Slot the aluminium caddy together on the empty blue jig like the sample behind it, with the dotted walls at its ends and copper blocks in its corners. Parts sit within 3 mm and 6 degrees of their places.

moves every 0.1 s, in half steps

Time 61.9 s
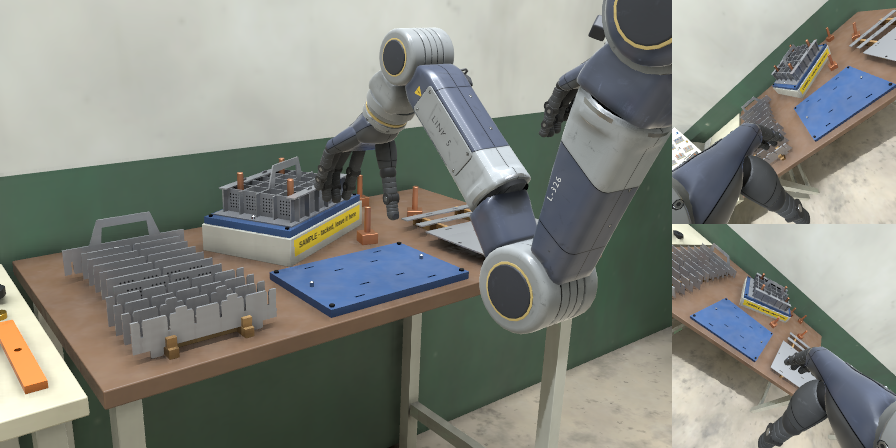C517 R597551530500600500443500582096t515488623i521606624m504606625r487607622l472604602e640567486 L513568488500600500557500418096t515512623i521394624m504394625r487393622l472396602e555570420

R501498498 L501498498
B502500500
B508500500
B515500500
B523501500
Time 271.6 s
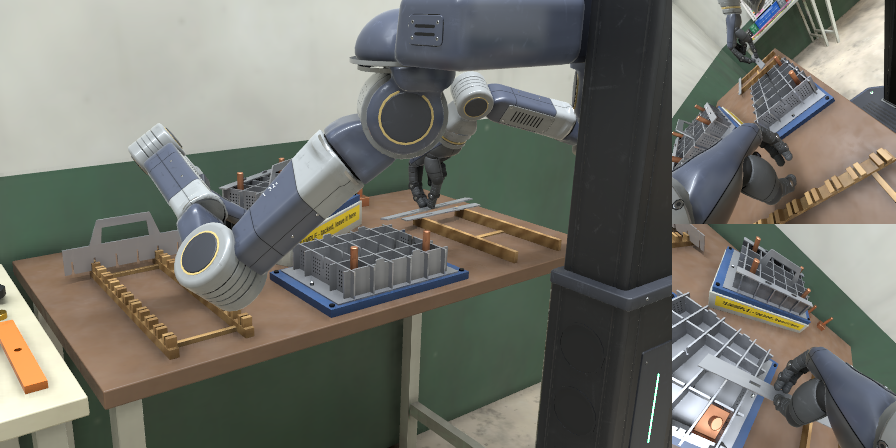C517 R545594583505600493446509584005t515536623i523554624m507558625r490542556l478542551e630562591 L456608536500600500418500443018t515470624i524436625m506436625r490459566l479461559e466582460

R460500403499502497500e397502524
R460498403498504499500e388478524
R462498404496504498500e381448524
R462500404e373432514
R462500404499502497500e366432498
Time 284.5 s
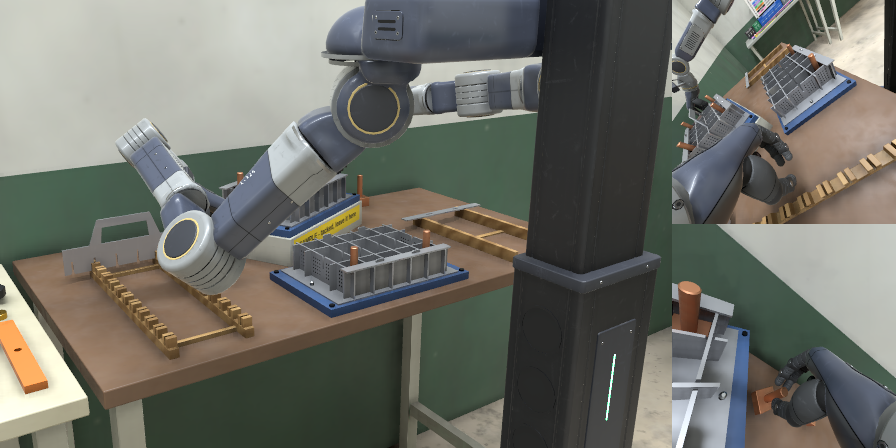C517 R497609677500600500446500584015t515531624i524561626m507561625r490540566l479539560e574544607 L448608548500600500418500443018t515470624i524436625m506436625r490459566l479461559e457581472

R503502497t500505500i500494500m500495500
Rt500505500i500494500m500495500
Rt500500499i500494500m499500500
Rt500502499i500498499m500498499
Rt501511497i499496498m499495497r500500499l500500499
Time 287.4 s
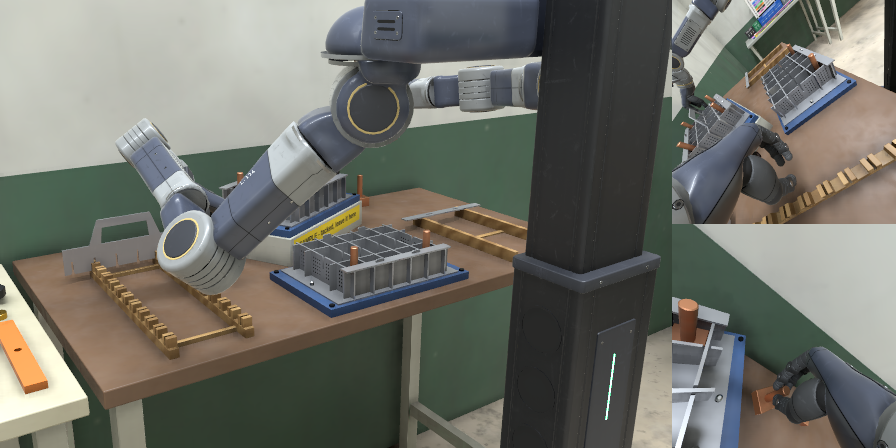C517 R497603677500600500446500584005t515536624i524554625m506557625r491541558l480538557e576540609 L448608548500600500418500443018t515470624i524436625m506436625r490459566l479461559e457581472

R509416489e515454511
R515414480500496500500e529454512
R525424467500494500500
R536438455500490500500
R550458438501488503500
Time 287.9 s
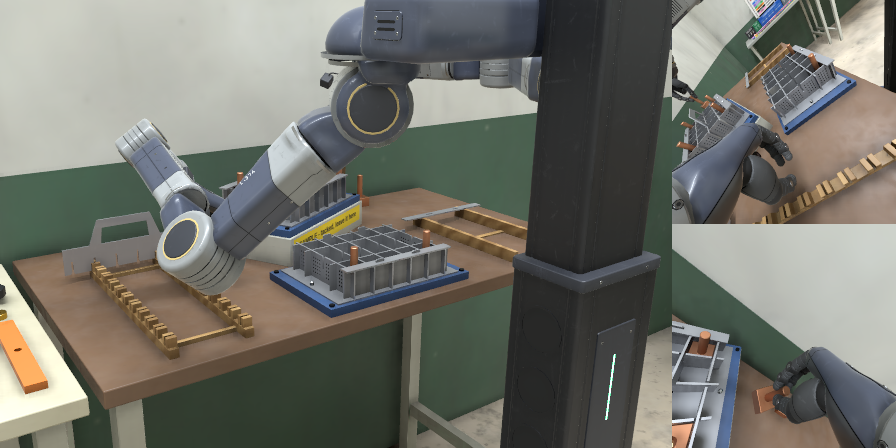C517 R501583672500600501443499582004t515536624i524554625m506557625r491541558l480538557e588529612 L448608548500600500418500443018t515470624i524436625m506436625r490459566l479461559e457581472

R557474426501484503500e600480505
R563486418499482502500e598484498
R565494412499482502500e594492492
R564498410501482503500e591496486
R560498410500482504500e584498481
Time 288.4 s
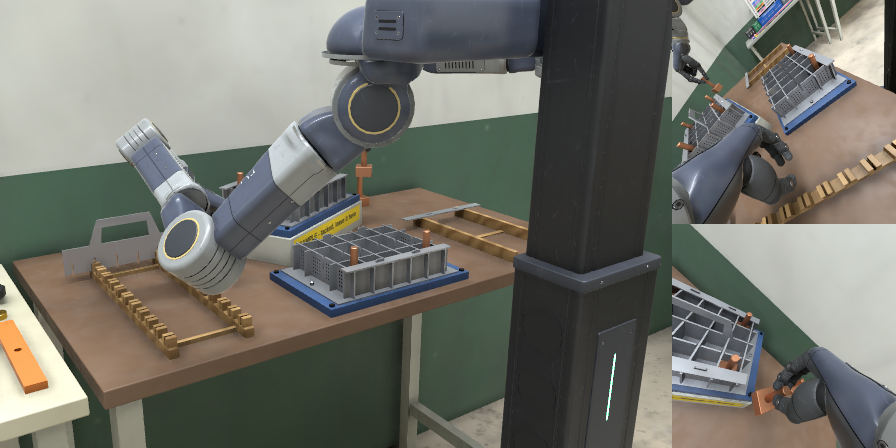C517 R518578650497600503430495572004t515536624i524554625m506557625r491541558l480538557e616524611 L448608548500600500418500443018t515470624i524436625m506436625r490459566l479461559e457581472

R554498408498480504500e577502478
R544498406499478502500e566504478
R526498402501478503500e545500482
R510498400501478503500e527498487
R488498399500478504500e505502498
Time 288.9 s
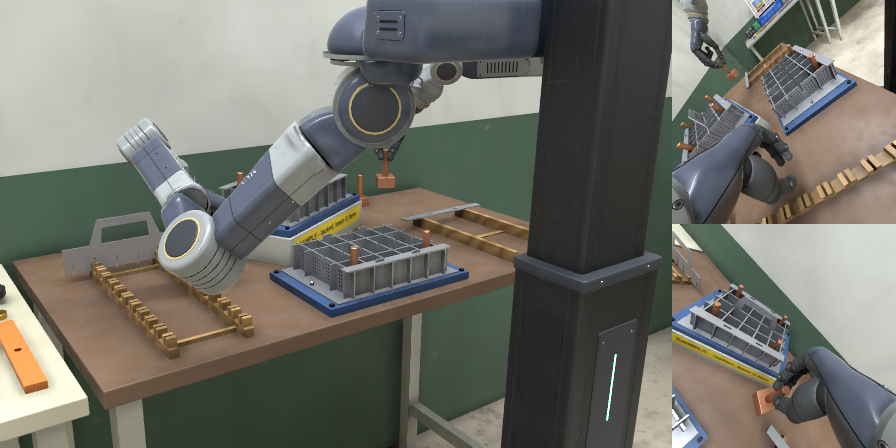C517 R528579627494600504419493559004t515536624i524554625m506557625r491541558l480538557e632524605 L448608548500600500418500443018t515470624i524436625m506436625r490459566l479461559e457581472

R471498403500478504500e484506508
R458498404501480503500e460504518
R448498407501480503500e441506523
R443496409501480503500e433502524
R442496411501480503500e422504521
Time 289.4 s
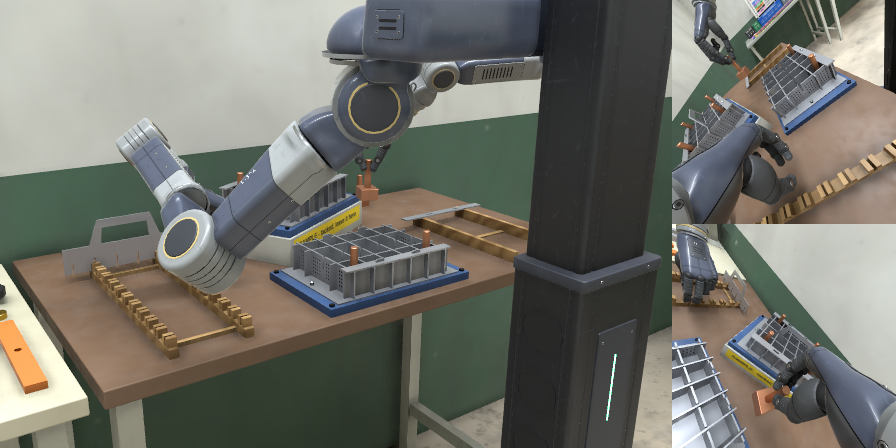C517 R517579601490599504410490542004t515536624i524554625m506557626r491541558l480538557e621525610 L448608548500600500418500443018t515470624i524436625m506436625r490459566l479461559e457581472

R444498411501480503500e419506518
R442498411502480505500e412508513
R445500414503480503500e414508509
R449504420501482503500e413508500
R455510431501486503500e426512499
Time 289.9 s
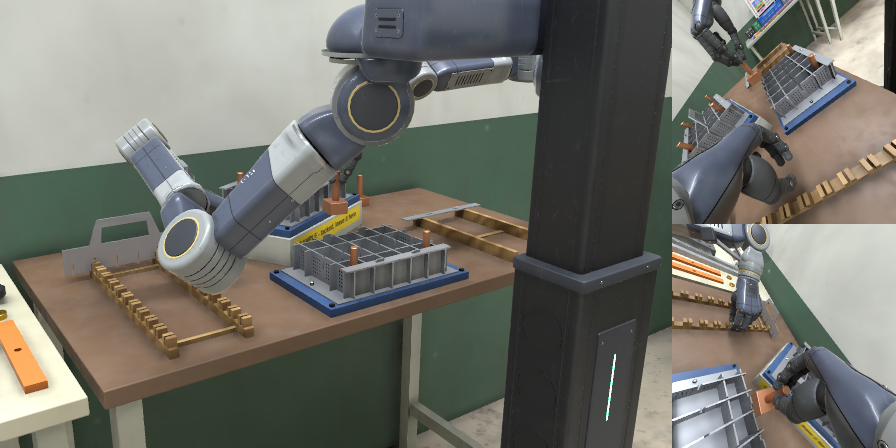C517 R501579578487599503404487524004t515536624i524554625m506557626r491541558l480538557e598527613 L448608548500600500418500443018t515470624i524436625m506436625r490459566l479461559e457581472

R465516444501488503500e441518497
R478524460501490503500e460520496
R487530473501494503500e471524497
R495524487e484522496
R500522494e497518501
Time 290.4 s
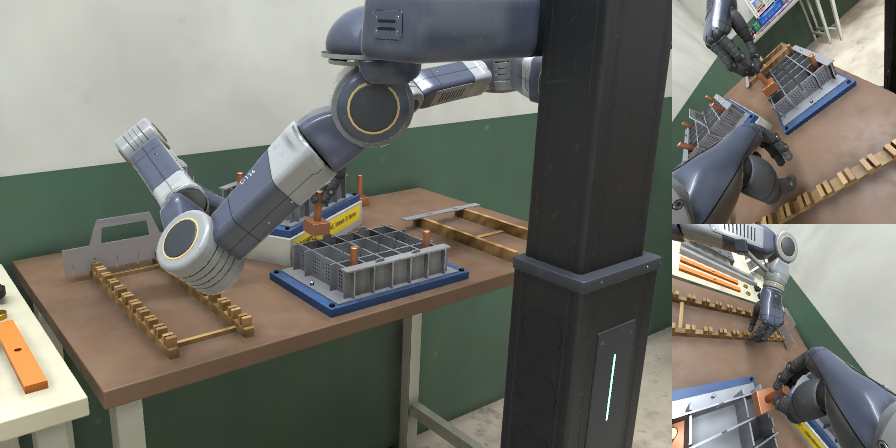C517 R493587566486599503402485515004t515536624i524554625m506557626r491541558l480538557e587532612 L448608548500600500418500443018t515470624i524436625m506436625r490459566l479461559e457581472

R503518497e502514501
R503510499
hold
hold
hold
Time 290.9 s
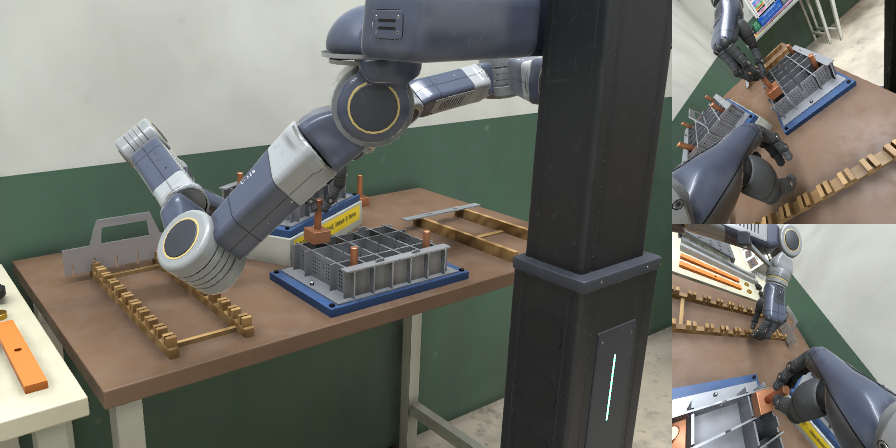C517 R493590565485599503402485515004t515536624i524554625m506557626r491541558l480538557e586535612 L448608548500600500418500443018t515470624i524436625m506436625r490459566l479461559e457581472

hold
hold
hold
hold
hold
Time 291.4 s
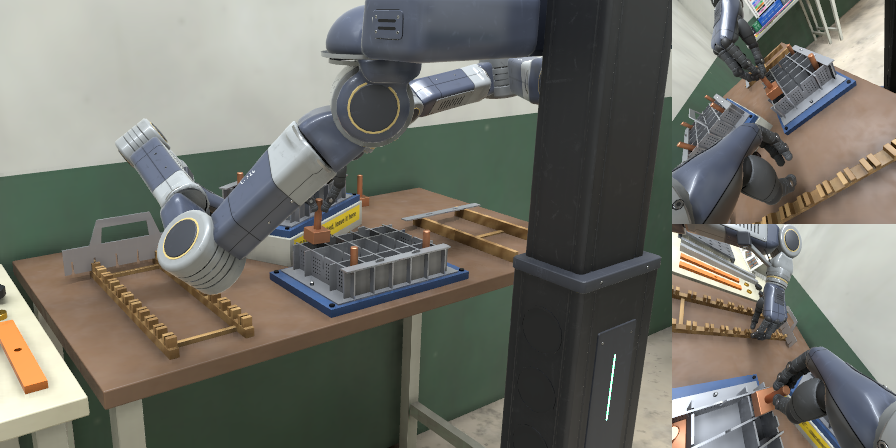C517 R493590566485599503402485515004t515536624i524554625m506557626r491541558l480538557e586534612 L448608548500600500418500443018t515470624i524436625m506436625r490459566l479461559e457581472

hold
R504498502
hold
R502496501
hold
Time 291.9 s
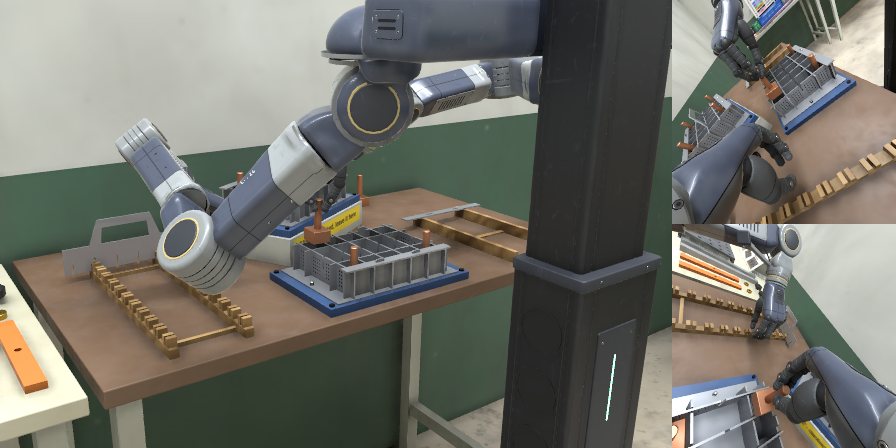C517 R493590566485599503402485515004t515536624i524554625m506557626r491541558l480538557e587535612 L448608548500600500418500443018t515470624i524436625m506436625r490459566l479461559e457581472

hold
hold
R503498497501498503500
R503500497502496505500
R505500498503496508500
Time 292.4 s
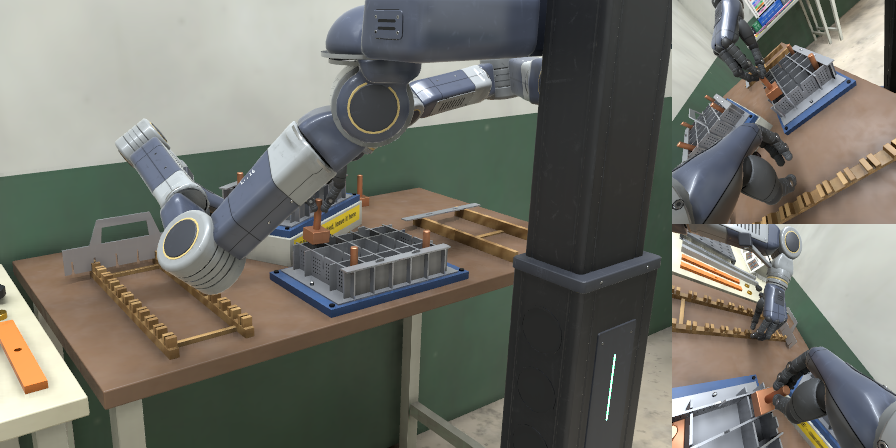C517 R493590566484599503402483514004t515536624i524554625m506557626r491541558l480538557e587535612 L448608548500600500418500443018t515470624i524436625m506436625r490459566l479461559e457581472

R503500497503498508500
R503500497503498508500
R503500497501498507500
R503500499502498505500
R503500499
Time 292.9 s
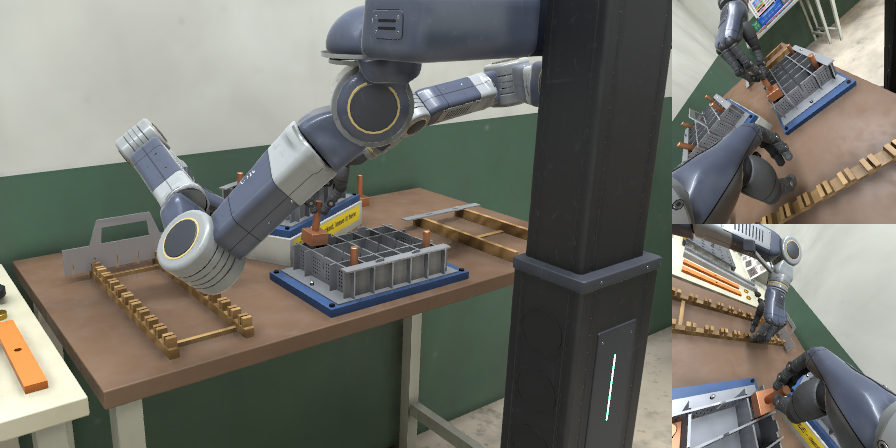C517 R493591565478597505403478512004t515536624i524554625m506557626r491541558l480538557e590539612 L448608548500600500418500443018t515470624i524436625m506436625r490459566l479461559e457581472

R505502498
R507502499
R510500498
R510500498499500497500
R505502498
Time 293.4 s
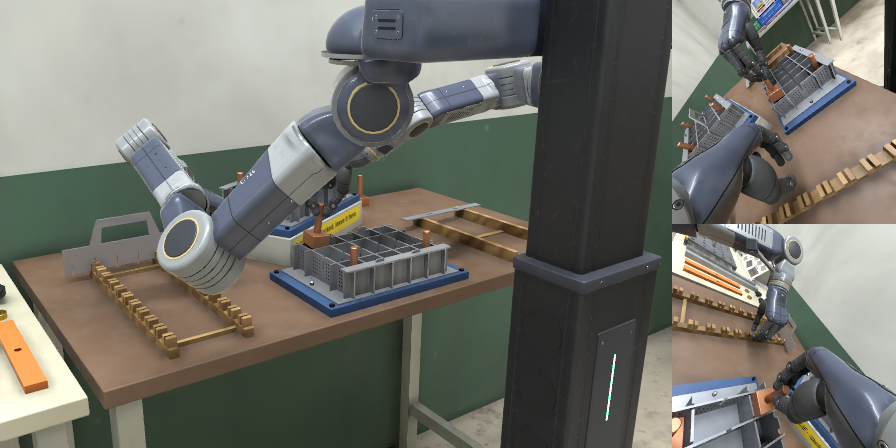C517 R494592565478597505403477511004t515536624i524554625m506557626r491541558l480538557e590540612 L448608548500600500418500443018t515470624i524436625m506436625r490459566l479461559e457581472

R496506500499500491500
R488512502498500484500
R486518503496500483500e462476493
R487526501497500486500e469484496
R494532500499500491500
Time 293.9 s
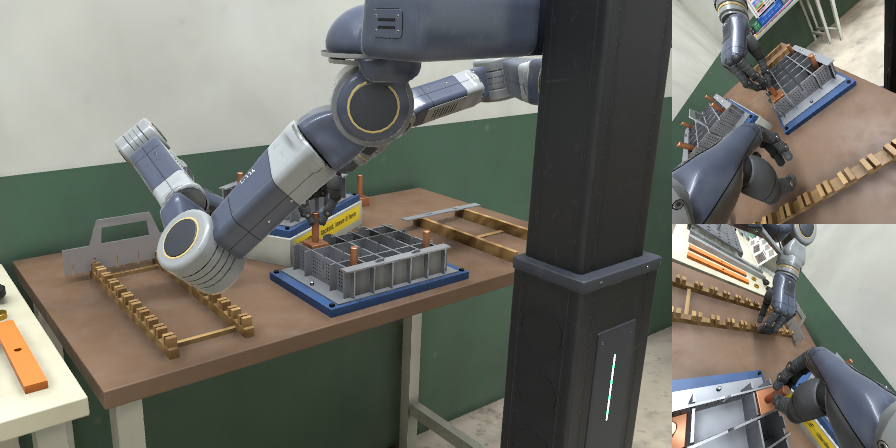C517 R492596566489599503401489512004t515536624i524554625m506557626r491541558l480538557e583536611 L448608548500600500418500443018t515470624i524436625m506436625r490459566l479461559e457581472

R500530500
R504524500
R504516500
R503510499
R503506499
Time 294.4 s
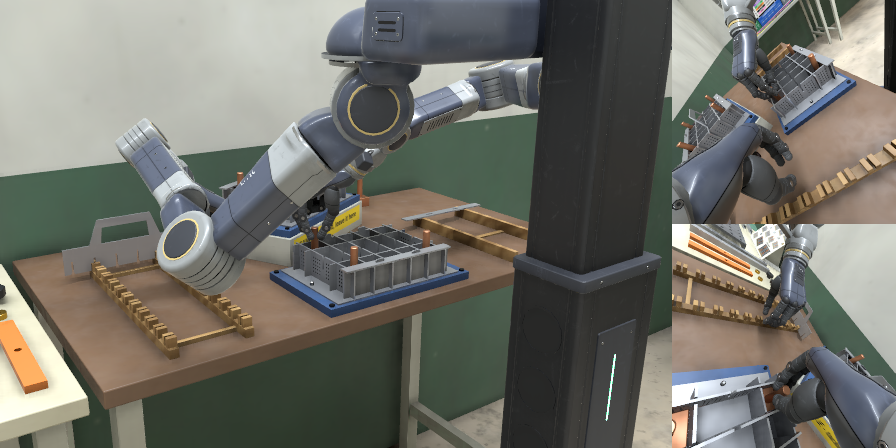C517 R491604566492600503401492512004t515536624i524554625m506557626r491541558l480538557e582540611 L448608548500600500418500443018t515470624i524436625m506436625r490459566l479461559e457581472

hold
hold
R503502499t501511497i499496499m500493497l500499501
Rt500504499i500498499m500498499
R504500500t500499500i500501500m500501500l500501500
R503498499t500498500i500502500m500502500l500501499
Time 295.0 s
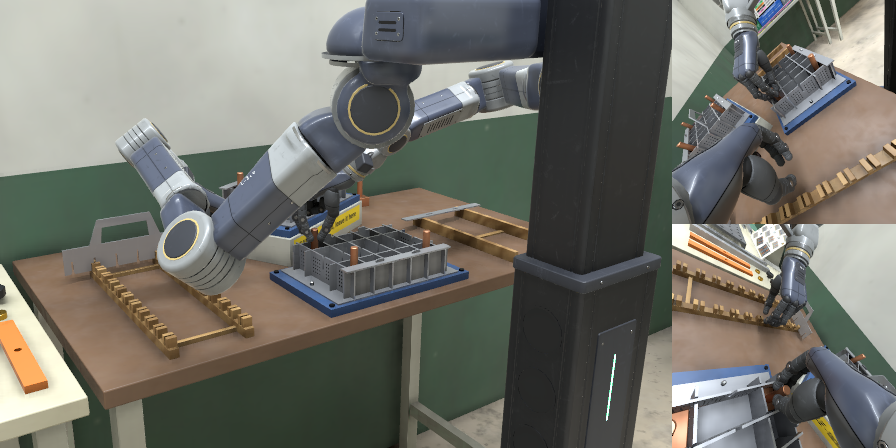C517 R491605566492600503401491512007t515535624i524555625m506559626r490541558l479538558e582541610 L448608548500600500418500443018t515470624i524436625m506436625r490459566l479461559e457581472

R503498499t500496500i500503500m500503500
R503496499t500496500i500504500m500504500
R503484499t500488500i500515500m500512499r500500503l500500501
R506468502t500491500m500510499r500500504
R519456521500504500500i499510500r500499503e525464508
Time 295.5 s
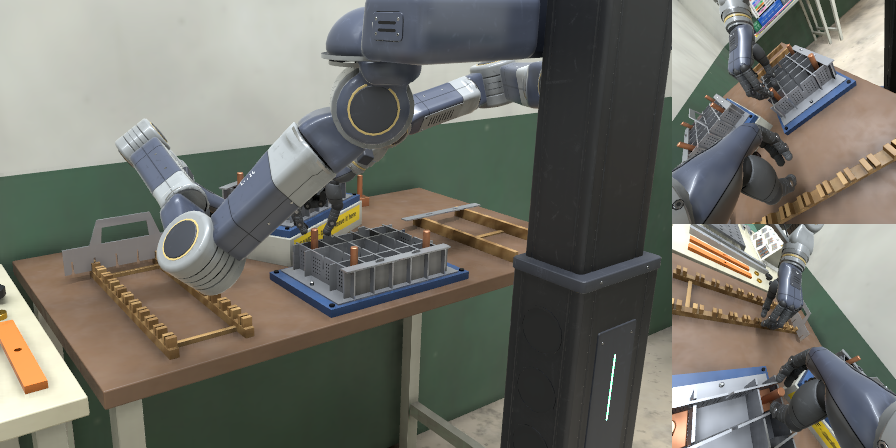C517 R491601566492600503401491512028t515525624i524567625m506569625r491541560l479538558e583539611 L448608548500600500418500443018t515470624i524436625m506436625r490459566l479461559e457581472

R537452542500510500500m500502500r500500502l500501501e549460512
R552468561498514499500r500500502e573468513
R562488574497516501500l500501501e589482509
R566500580499516502500r499500502e594492503
R566500580500516500500r499500502e592494498
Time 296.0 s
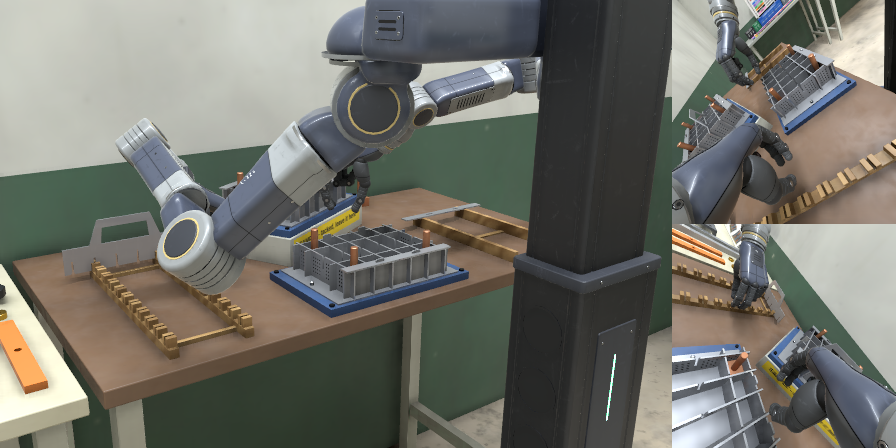C517 R505595583491600504403491524032t515523624i523570625m507571625r490541563l478539559e603532613 L448608548500600500418500443018t515470624i524436625m506436625r490459566l479461559e457581472

R566502580500518500500e587492489
R566502580500518500500r500500502e587488484
R564500579500516500500e582484480
R564500581500518500500e570480477
R558500585502518501500e555480478
